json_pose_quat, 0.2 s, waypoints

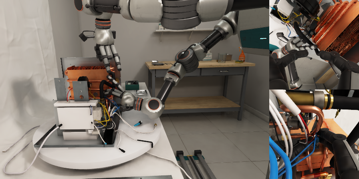R 747 28 231, 98 -8 17, -16 11 98, 4, tips 0 -9 144, 23 5 145, 0 13 147, -23 92 138. L 733 60 393, 16 -25 -96, 66 -70 29, 23, tips 0 21 129, 23 -103 129, 0 -20 131, -23 -102 129. Base. Camera 475 794 475, 16 -95 -26, -99 -16 -3
{"right": {"position": [0.747, 0.028, 0.231], "rotation": [0.586, 0.452, 0.459, 0.491], "gripper": 0.004, "thumb": [0.000, -0.009, 0.144], "index": [0.023, 0.005, 0.145], "middle": [0.000, 0.013, 0.147], "ring": [-0.023, 0.092, 0.138]}, "left": {"position": [0.733, 0.060, 0.393], "rotation": [0.147, 0.920, 0.361, 0.027], "gripper": 0.023, "thumb": [0.000, 0.021, 0.129], "index": [0.023, -0.103, 0.129], "middle": [0.000, -0.020, 0.131], "ring": [-0.023, -0.102, 0.129]}, "base": [0.000, 0.000, 0.000]}

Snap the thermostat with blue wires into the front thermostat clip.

{"right": {"position": [0.742, 0.030, 0.233], "rotation": [0.581, 0.450, 0.458, 0.501], "gripper": 0.000, "thumb": [0.000, -0.007, 0.143], "middle": [0.000, 0.010, 0.146]}, "left": {"position": [0.734, 0.060, 0.394], "middle": [0.000, -0.019, 0.131], "ring": [-0.023, -0.103, 0.129]}}
